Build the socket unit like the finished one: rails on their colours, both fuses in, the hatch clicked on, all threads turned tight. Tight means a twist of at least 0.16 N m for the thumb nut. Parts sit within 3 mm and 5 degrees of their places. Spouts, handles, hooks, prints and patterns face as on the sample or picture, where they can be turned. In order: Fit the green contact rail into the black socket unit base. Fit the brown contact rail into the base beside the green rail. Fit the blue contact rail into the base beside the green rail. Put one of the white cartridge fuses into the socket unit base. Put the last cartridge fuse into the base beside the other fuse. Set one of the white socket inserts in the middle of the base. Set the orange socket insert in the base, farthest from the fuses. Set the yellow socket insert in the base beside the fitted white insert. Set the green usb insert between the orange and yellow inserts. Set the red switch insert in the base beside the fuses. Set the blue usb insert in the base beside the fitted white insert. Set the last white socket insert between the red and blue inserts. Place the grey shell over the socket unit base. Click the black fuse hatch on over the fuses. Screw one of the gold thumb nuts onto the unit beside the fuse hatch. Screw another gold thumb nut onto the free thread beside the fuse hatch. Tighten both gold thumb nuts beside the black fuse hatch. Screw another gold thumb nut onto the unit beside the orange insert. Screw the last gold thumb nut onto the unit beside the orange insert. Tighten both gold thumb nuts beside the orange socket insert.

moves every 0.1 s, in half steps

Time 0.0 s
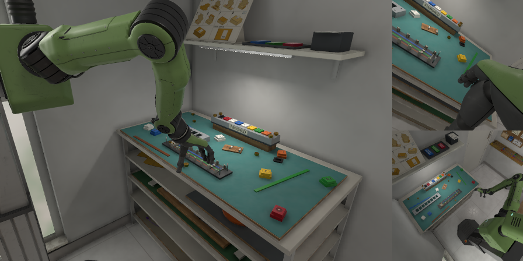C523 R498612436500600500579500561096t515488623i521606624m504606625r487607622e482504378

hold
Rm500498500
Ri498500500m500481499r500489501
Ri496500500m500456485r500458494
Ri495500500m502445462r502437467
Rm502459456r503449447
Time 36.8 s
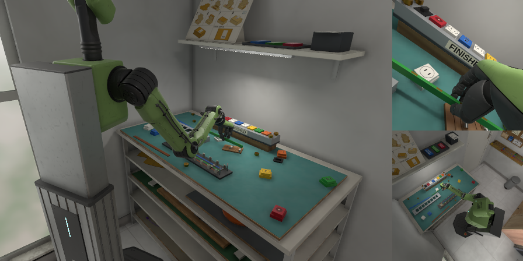C523 R538649570503600505573494568000t515540623i524555625m505555624r490544556e488620486

B472498558
B477499547
B484499530
B493500514
R502502500
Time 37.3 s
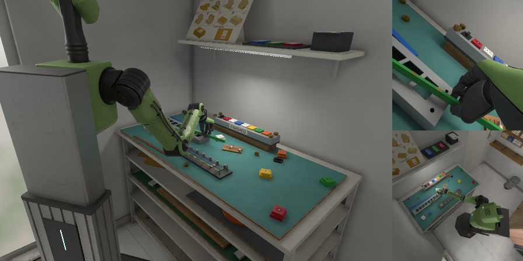C523 R516648578503600506562494578000t515540623i524555625m505555624r490544556e479620488

hold
hold
hold
hold
hold
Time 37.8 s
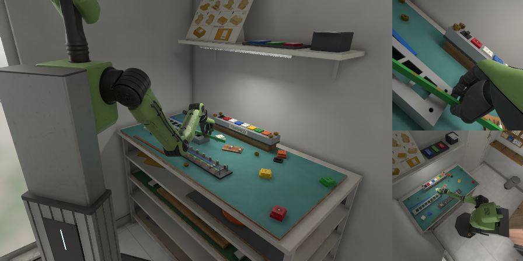C523 R517648578503600506562494578000t515540623i524555625m505555624r490544556e480620488

R500500502
hold
hold
R501504496500502500500
R505508493502504502500
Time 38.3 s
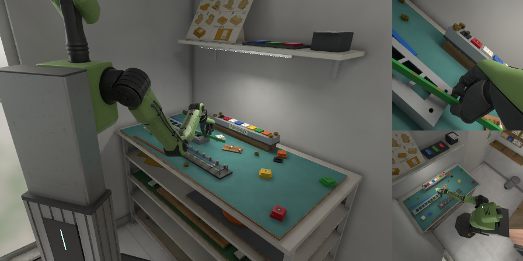C523 R517649578503600506563494578000t515540623i524555625m505555624r490544556e480620487

R505514495
R502516500500500500500
hold
hold
hold
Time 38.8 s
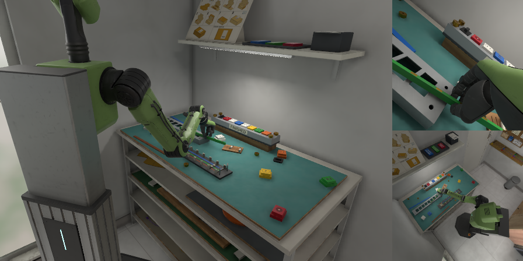C523 R517651577503600506564493577000t515540623i524555624m505555624r490544556e480620486

hold
Rt501515494i498492497m500493497
Rt500505498i499497499m500498499
R500504500t500499500i500501500m500501500
Rt500498500i500502500m500502500
Rt500497500i500504500m500503500
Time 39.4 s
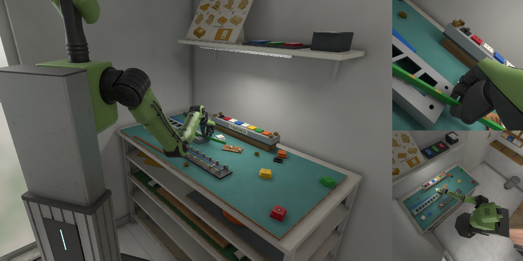C523 R517651578503600507564493577004t515537623i524556624m505557624r490544556e480620487

Rm500503500
hold
Ri501503501
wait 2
Ri501503501
hold
R496502503498500500500
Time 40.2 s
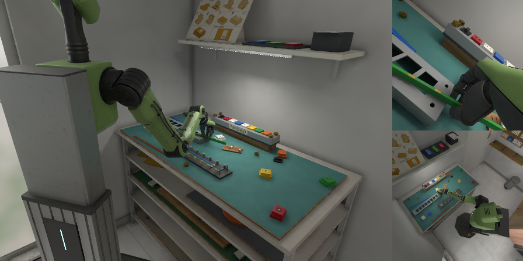C523 R517651578503600507564493577009t515535623i524559625m505560625r490544556e480620486

R490500510496498503500
R482498515496496503500
R481496518496494503500i500501500
R483496517494494503500
R483494517496496503500i499499500
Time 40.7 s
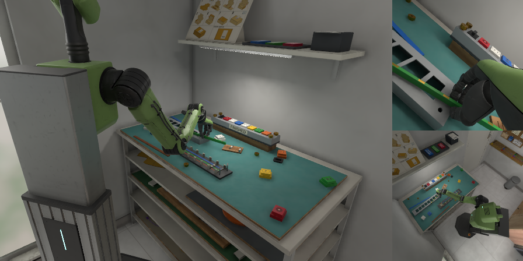C523 R513650581500600503561498579011t515535623i524561625m505560625r490544556e478619491

R483494517496496503500t500498501i499500500m500501500r500498504
R483494517496496503500t500497501m501502500r500497506
R486496513496496503500i500501500m501502501r500497507
Rr500499505
Rr500500504
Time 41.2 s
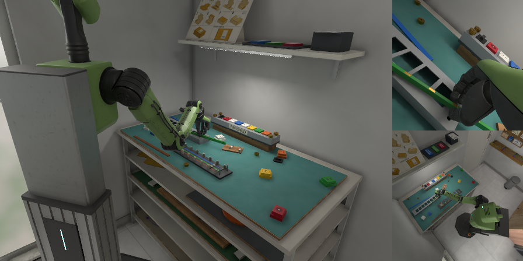C523 R510649584497600500558501581014t515533624i524561625m506562625r490540563e476617496

Rt500499500i500501500
hold
Rt500504501i500496501m500495500r500500501
Rt500504501
Rt500504500i500495500m500494500
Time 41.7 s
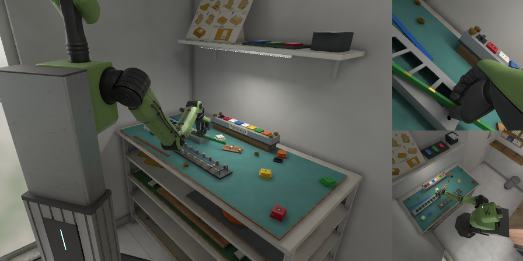C523 R510649584497600500558501581008t515535625i524559626m506558626r490540566e476617495

Rt500506500i500493500m500494500
Rt500506500i500493500m500495500
Rt500502499m500499499
Rt501505498i499497498m500498498r500500499
Rt501510496i498496497m500496497r500500497
